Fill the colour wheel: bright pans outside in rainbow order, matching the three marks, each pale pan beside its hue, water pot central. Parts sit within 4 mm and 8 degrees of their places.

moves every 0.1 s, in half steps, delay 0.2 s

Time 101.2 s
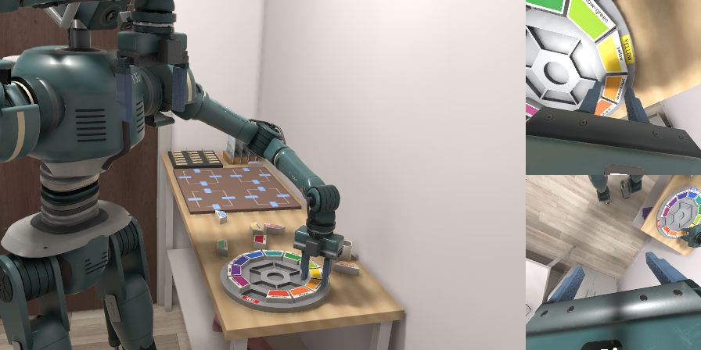C518 R459548462500600500555500583110e400507418 L545662535500600500588500453042e509592599

L463496571500486500500
L449500596499480502500
L439500614499476502500
L436502621500476500500
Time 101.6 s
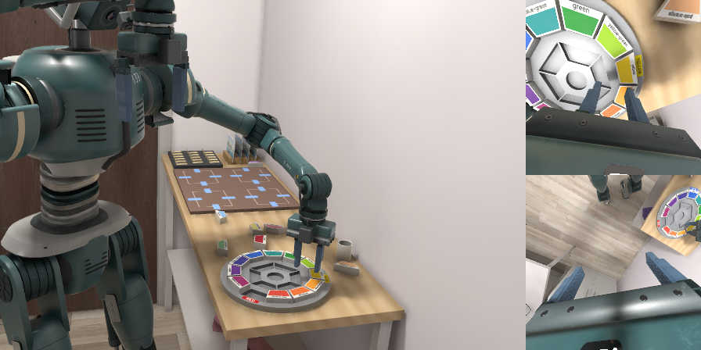C518 R459548462500600500555500583110e400507418 L540658546500600500592500460042e505587610

L434500620500476500500
L434500620499476502500
L438502617501476503500
L448504602502478501500
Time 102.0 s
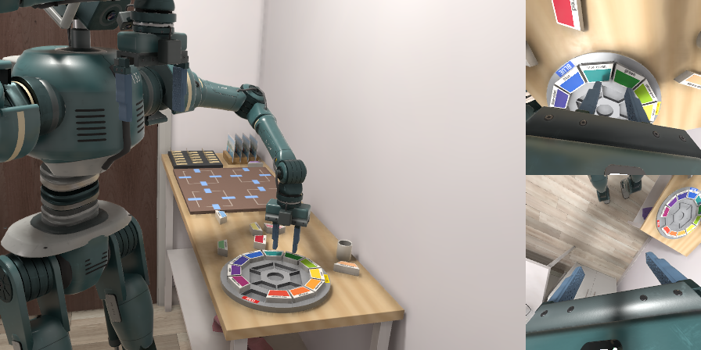C518 R459548462500600500555500583110e400507418 L526658571501600500597499477042e495568630

L456508583500482500500
L471510557499488502500
L482512534499494502500
L493512517500498500500
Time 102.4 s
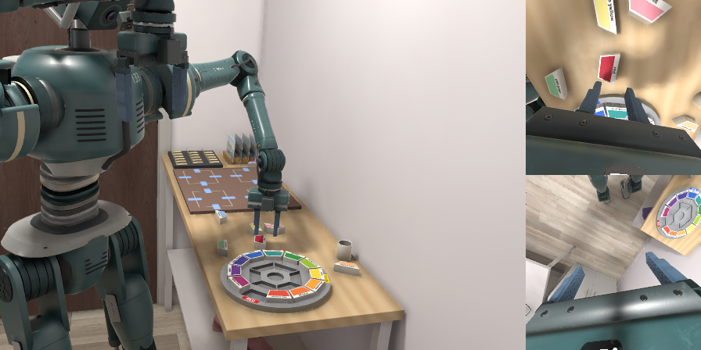C518 R459548462500600500555500583110e400507418 L514659594500600500600500493042e488548636

L498512506
L500510500
L501508498
hold
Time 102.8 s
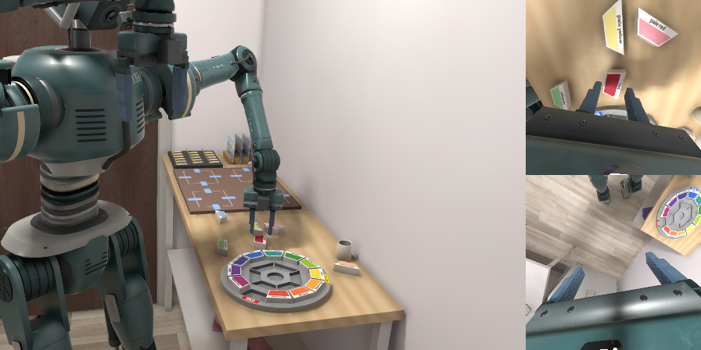C518 R459548462500600500555500583110e400507418 L512662598500600499600500496042e488546636

L500502500
hold
hold
L500510500
L500520500
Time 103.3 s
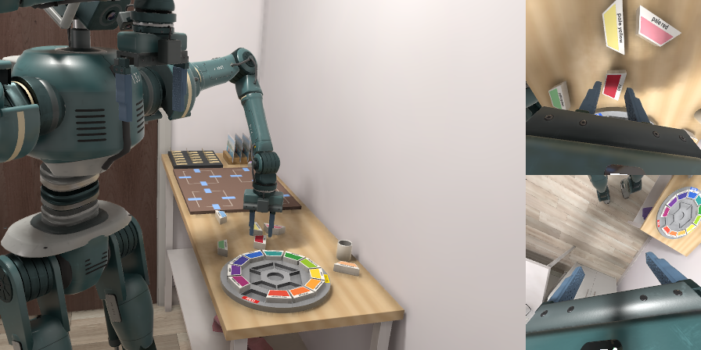C518 R459548462500600500555500583110e400507418 L512663598500600500600500496042e488547636

L500524500
L500522500
L500514500
L500506500500500500487
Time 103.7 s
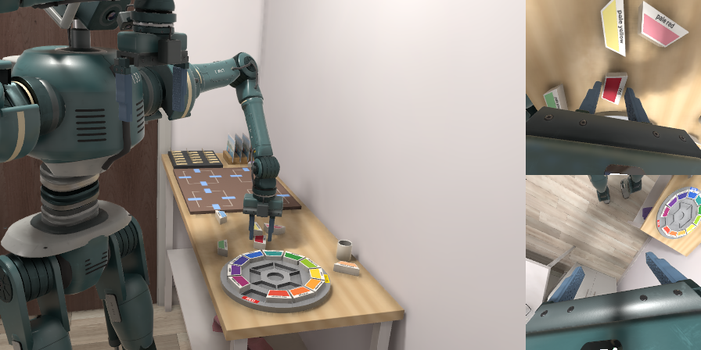C518 R459548462500600500555500583110e400507418 L512667598500600500600500496042e489550635

L500502500
L500502500
L500502500
hold
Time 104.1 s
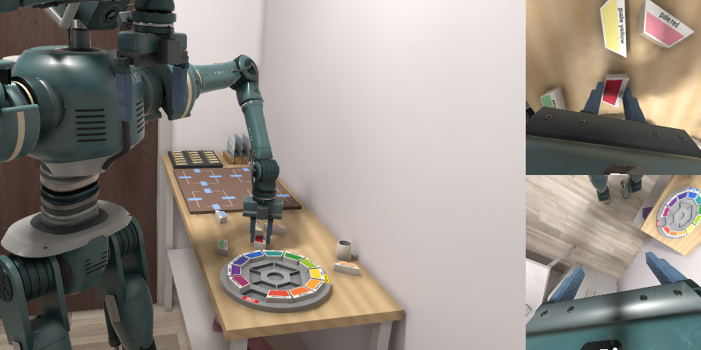C518 R459548462500600500555500583110e400507418 L512668598500600500600500496034e489552635

L500502500500500500495
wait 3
L500494500
L500484500
L500470500
L501462498500502500500
L499460487500510500500
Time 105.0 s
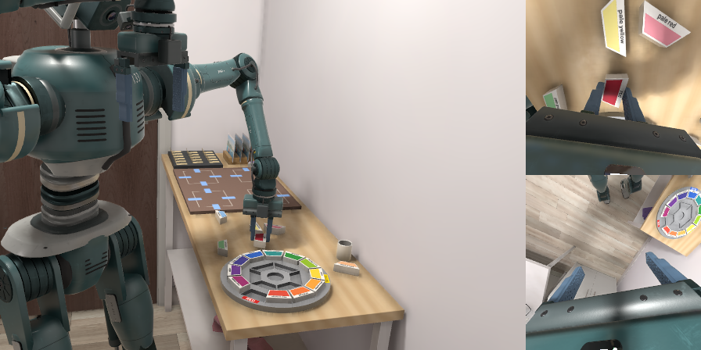C518 R459548462500600500555500583110e400507418 L512666598500600500600500496033e489551635

L500460474500520500500e490488503
L500466452500538500500
L498474430500554500500
L497486406500572500500
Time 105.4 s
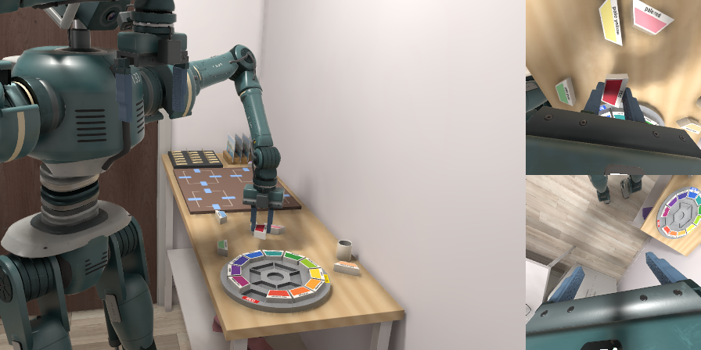C518 R459548462500600500555500583110e400507418 L512657594500600500599500484033e487545636

L499496390500586500500
L498500383498592499500
L498500383499592497500
L497500384499590497500
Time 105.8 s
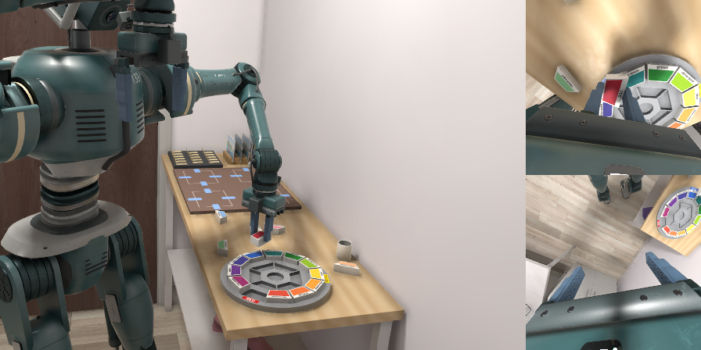C518 R459548462500600500555500583110e400507418 L511655573499600500574501433033e491557634

L497500384498590499500
L498498383498592499500e541586413
L497500384498590499500e541570404
L497504400498578499500e533552412
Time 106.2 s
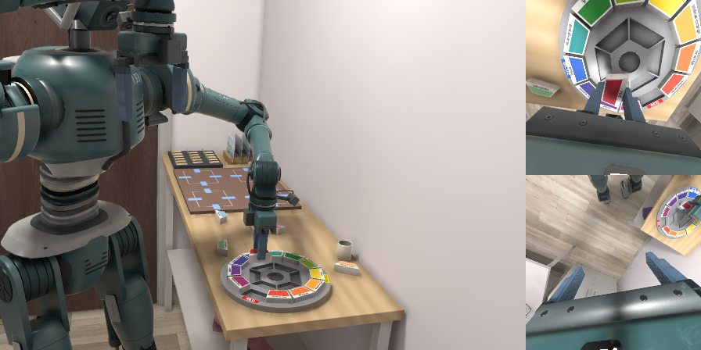C518 R459548462500600500555500583110e400507418 L510655547500600500515500401033e499581622

L498508419498564499500
L498510445500544500500
L498510467500528500500
L500512485
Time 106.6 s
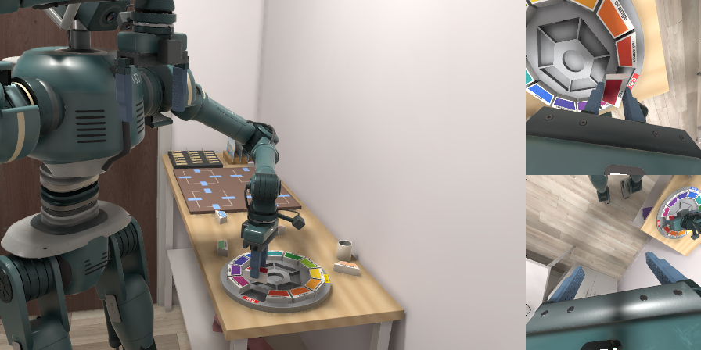C518 R459548462500600500555500583110e400507418 L510656527500600500461500408033e506593603

L500512496
L499510502
L499508502500500500500
hold
